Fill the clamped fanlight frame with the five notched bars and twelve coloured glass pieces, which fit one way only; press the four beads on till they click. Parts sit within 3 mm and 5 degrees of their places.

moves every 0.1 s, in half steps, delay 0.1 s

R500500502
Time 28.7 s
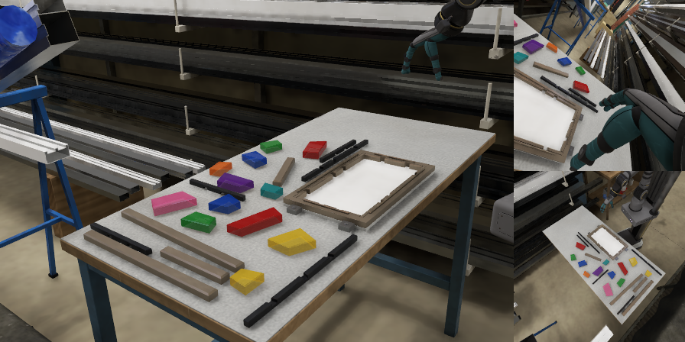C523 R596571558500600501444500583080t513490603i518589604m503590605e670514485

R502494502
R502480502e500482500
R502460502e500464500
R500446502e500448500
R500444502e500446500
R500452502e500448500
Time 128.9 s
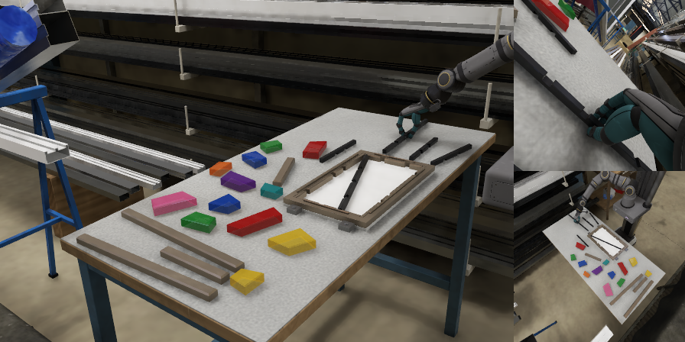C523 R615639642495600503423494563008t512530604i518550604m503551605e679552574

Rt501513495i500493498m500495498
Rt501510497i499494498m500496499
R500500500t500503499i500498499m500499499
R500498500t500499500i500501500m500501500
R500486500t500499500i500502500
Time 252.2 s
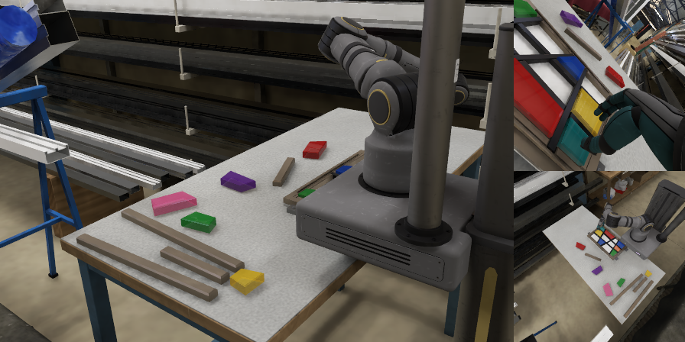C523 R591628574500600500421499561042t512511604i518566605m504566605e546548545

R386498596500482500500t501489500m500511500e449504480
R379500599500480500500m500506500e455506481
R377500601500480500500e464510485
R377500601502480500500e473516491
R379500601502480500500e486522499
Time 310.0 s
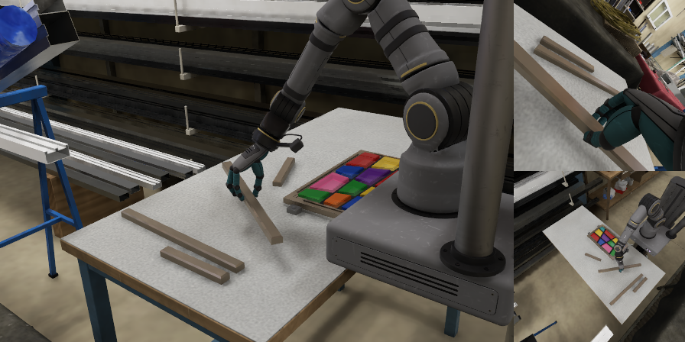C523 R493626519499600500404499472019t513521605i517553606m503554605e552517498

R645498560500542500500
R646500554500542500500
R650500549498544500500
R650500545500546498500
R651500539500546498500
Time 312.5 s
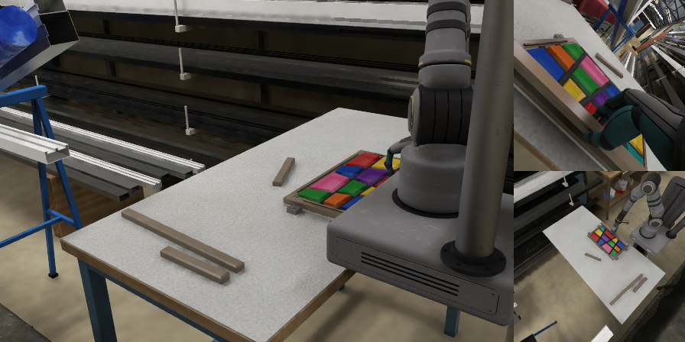C523 R581629538500600500423499563019t513521604i517553606m503554605e585511497

R500506500497500504500
R500512500495498505500
R500514500
R500512500
R498508500
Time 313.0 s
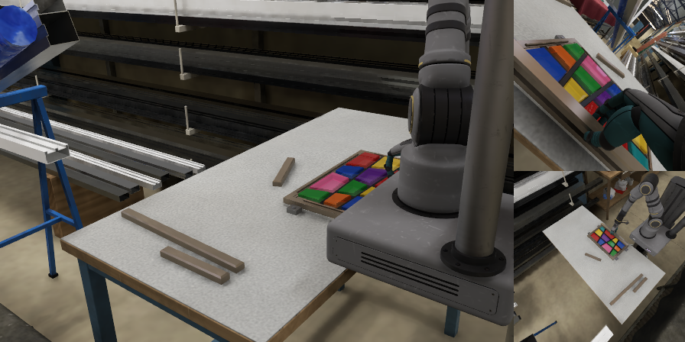C523 R581631538497600498422499563019t513521604i517553606m503554605e586513499

R498506500
hold
hold
Rt500514496m501497500
hold
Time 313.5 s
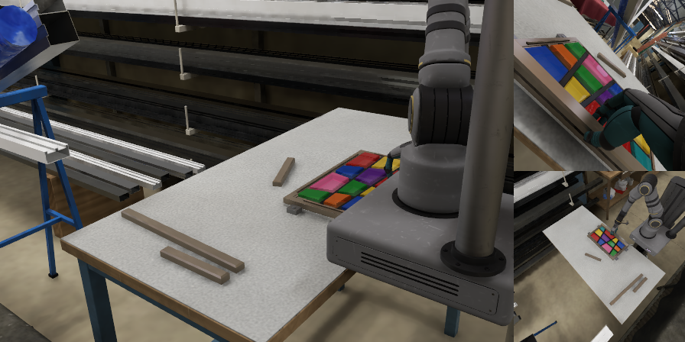C523 R581632538497600498422499563019t512521604i517553606m503554605e586514500

R500500502
R500498502
R500492502
R500484500
R498482500
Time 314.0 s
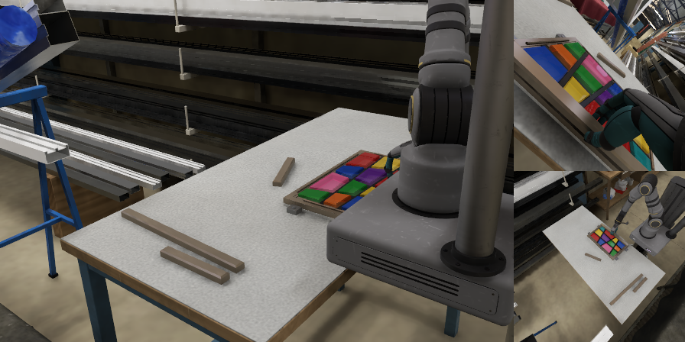C523 R581631538497600498422499563019t512522604i517553606m504554606e586513500

R498484500
R498490502
hold
hold
hold
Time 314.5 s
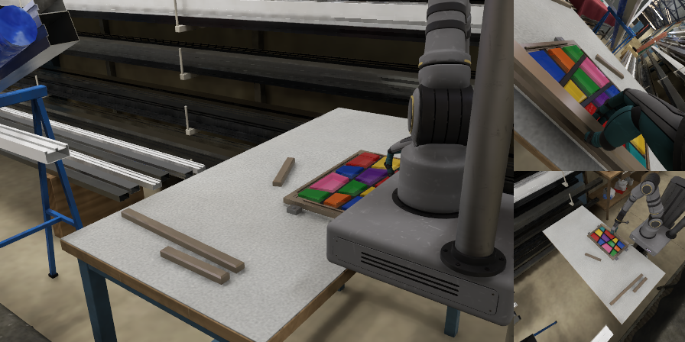C523 R581629538497600498422499563019t511522604i518553606m504554606e585512498

R500502500502502500500t503514496m500496498
R502506500504506501500
R502508502506508501500
R502508502506508501500
R500508502
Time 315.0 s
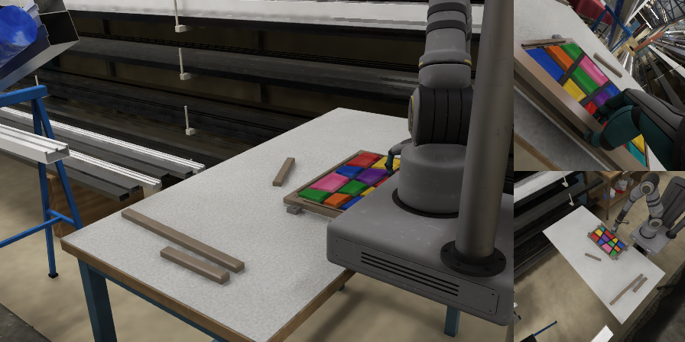C523 R581630538497600501424497565019t512522604i518553606m504554605e586512498

R500508500
R500508500
R500506500
Re508502501
hold
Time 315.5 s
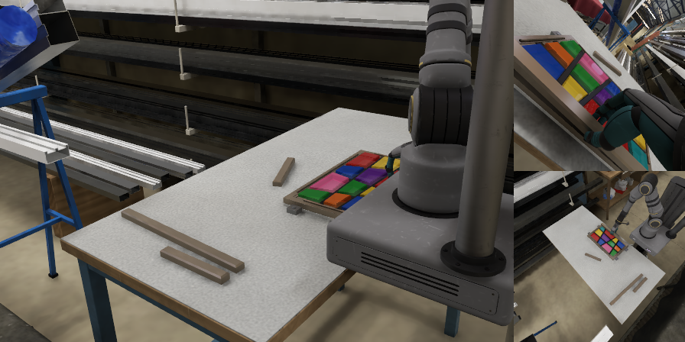C523 R581632538497600502425496566019t512522604i518553606m504554605e587513500

hold
hold
R500492502
R500486502
R498482502
R498484500
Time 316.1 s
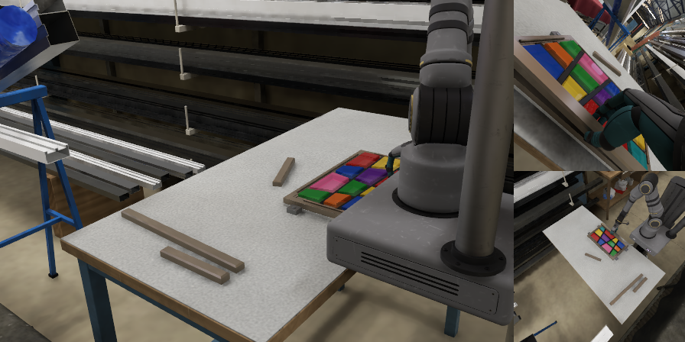C523 R582631538497600502425496566019t512522604i518553606m504554605e587513499

hold
hold
hold
R500498502
hold
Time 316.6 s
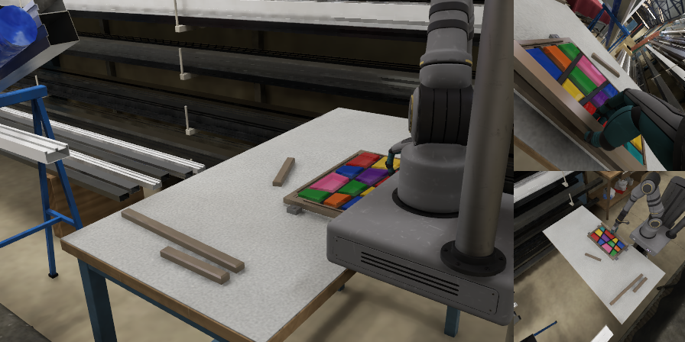C523 R581629538497600502425496566019t512522604i518553606m504554605e587512497

hold
hold
R496504499500498500500
R496510497500496500500
R496514497
R498512498500496500500
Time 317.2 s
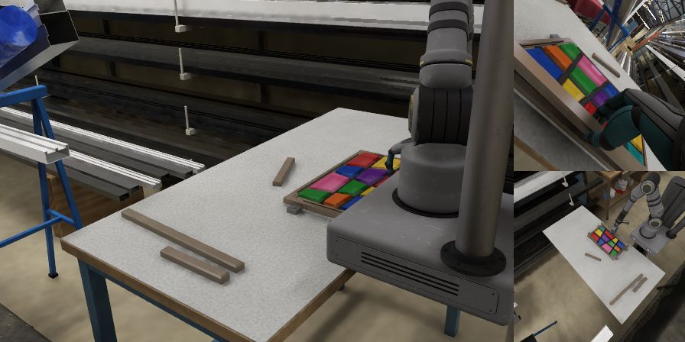C523 R581630538497600502424496565019t512522604i518553606m504554605e587512498

R498510500
hold
R500504502
hold
hold
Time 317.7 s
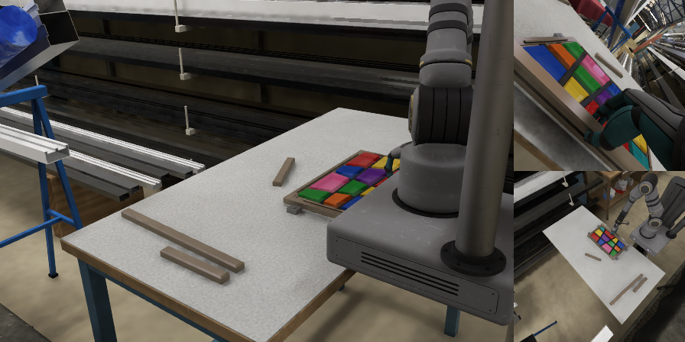C523 R581632538496600502423496564019t512522604i518553606m504554605e587513500

hold
R498500500t502511498i500492498m500497499
Rt501504499i500497499m500499499
R498494500t500499500i500501500m500501500
R498486500t500499500m500502500
R500480502t500499500i500502500m500502500
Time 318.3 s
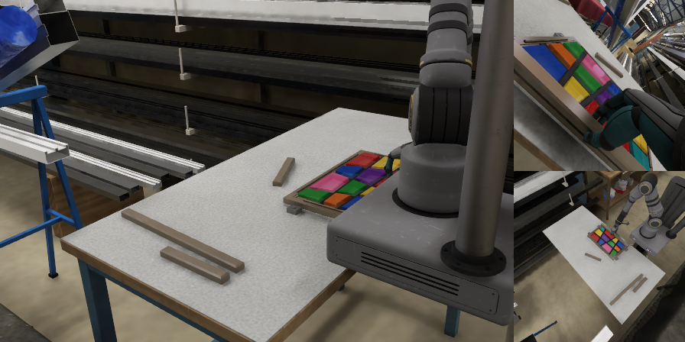C523 R581632538496600502423496564021t513520604i518554606m504555605e588513500

R500478502t500498500i500503500m500503500
R500484502t500497500i500507500m500505500
Rt500499500i500505499m500504500
R498496500m500502500
hold
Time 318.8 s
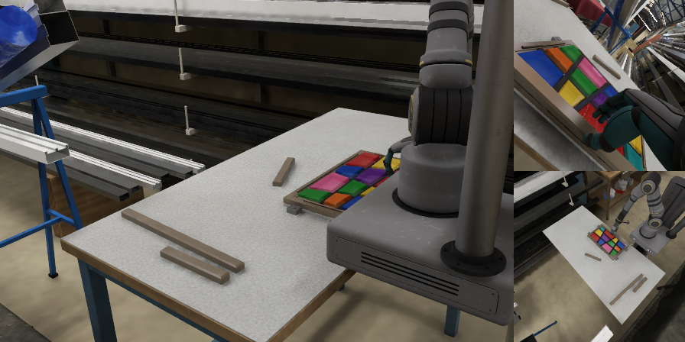C523 R581628538497600502423496564029t512518604i518560606m503560605e586511497

hold
hold
R500500500499500496500t500503500i500498500m500497500
R502502500497500493500t500506500i500496500m500495500
R502504500495500493500i500496500m500495500
Rt500505500i500496500m500495500
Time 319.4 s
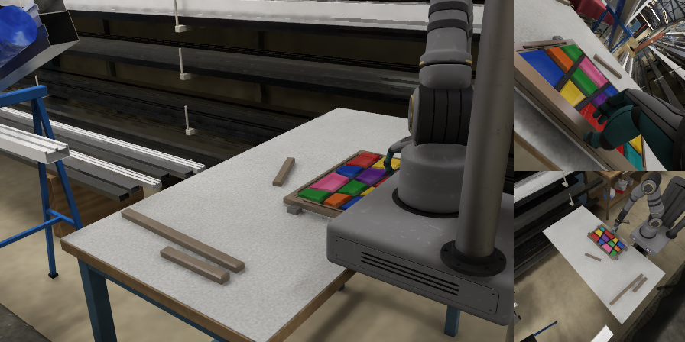C523 R581628537499600501423498564022t513522605i518558605m503557605e586511496

R500504500t500504500i500496500m500495500
R500504500t500504500i500496500m500494500
Rt500504500i500495500m500494500
R498506502t500504500i500495500m500494500
R498512502t500504500i500495500m500494500
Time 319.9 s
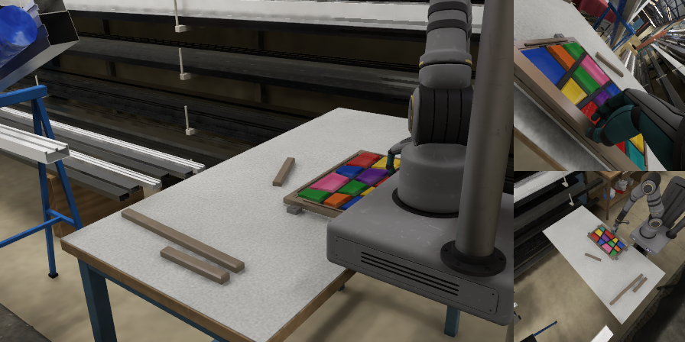C523 R582629537500600500423500564007t513529605i518551605m503547606e586511497

R498522500t500505500i500495500m500494500
R500526498t500505500i500495500
R502532498t500501500i500495500
Rt500504499i500498500m500499500
R502528498t501509497i500496498m500498499
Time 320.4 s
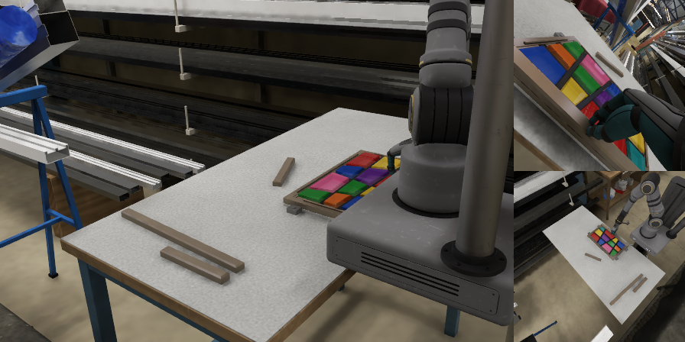C523 R581630538500600501423499564001t512530605i518545606m503542605e586512498

R499502504500500500500
hold
Ri499495498
hold
hold
R497492504
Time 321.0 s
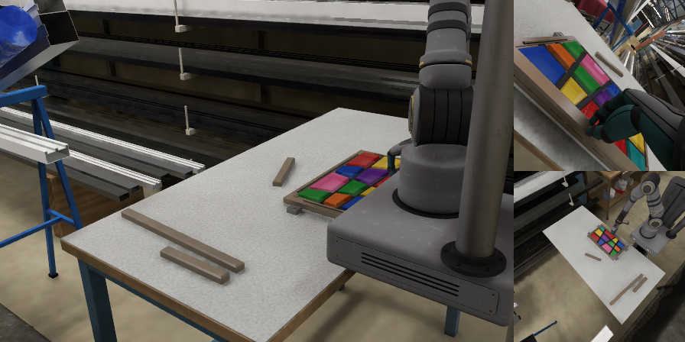C523 R581630538500600501423499564001t513530605i518546605m503541604e586512498

R491482504500496500500t500504498i500500499m500505501
R467474502500488500500t500492500i500512501m500516502
R441476499500478500500t500479501i500521501m500522501
R403482498500466500500t500479501i500520501m500518500
R372492498500456500500i500512500m500512500
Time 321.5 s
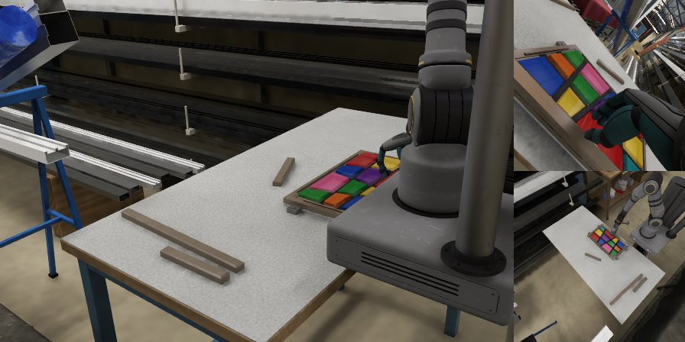C523 R575626538500600501418499558025t513521605i517559606m503559606e584510495

R350498496498450500500m500506500
R341500492500448500500
R340500486500450500500
R341500482500452502500
R342498474500452502500
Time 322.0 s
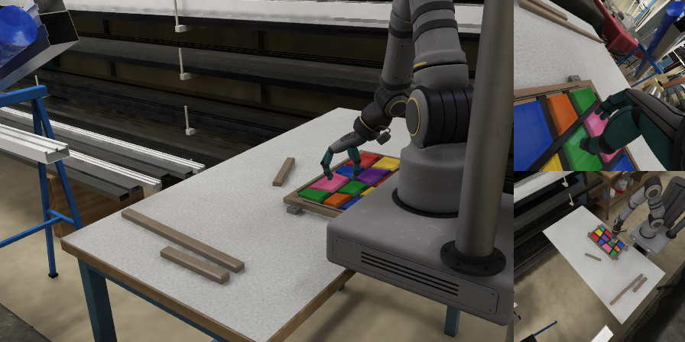C523 R543626536500600501403500525043t513511605i518567606m503567606e574510496

R343500470500452502500
R344498462500454500500
R345500456500456500500
R347498449500456502500
R350500443500454502500
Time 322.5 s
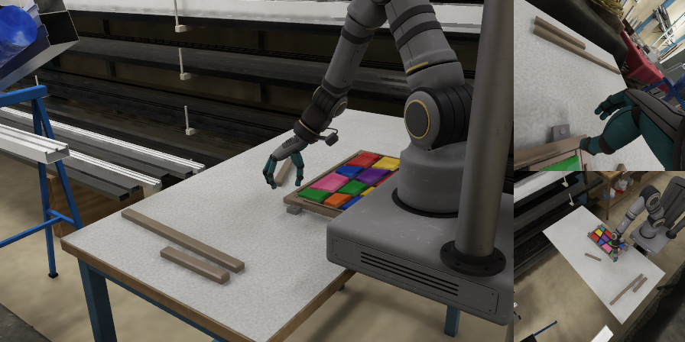C523 R506626527500600500401500487043t513511605i518567606m503567606e559515499

R353500438500452502500e429534507
R356500432500452500500e427538500
R359498427500452500500
R362498421500450502500
R365498417500448502500
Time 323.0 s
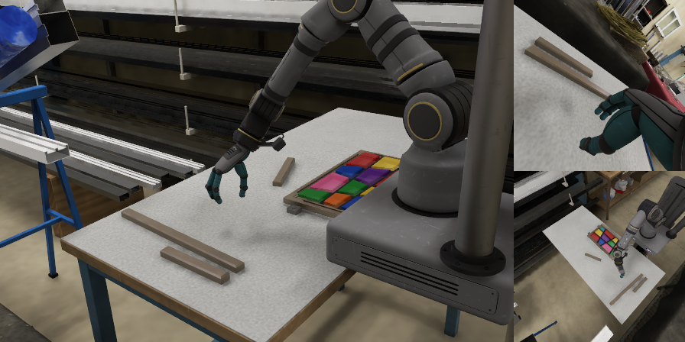C523 R478626514501600500410501456043t513511605i518567606m503567606e546521499

R371502419500448502500
R391514429502454500500
R415526445502464500500
R447534466500476502500
R472534485
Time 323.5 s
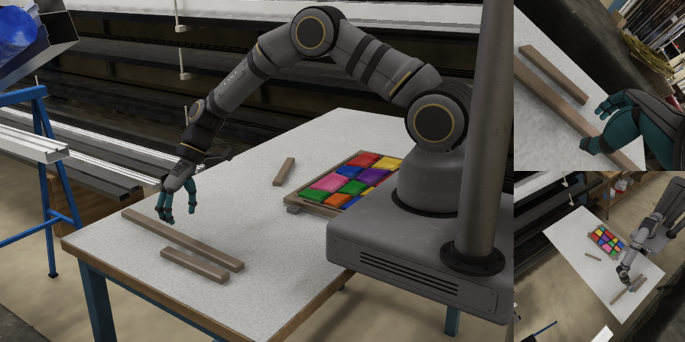C523 R452629498501600500432501427043t513511605i518567606m503567606e526538494

R493524497500496502500
R500512500
hold
hold
hold
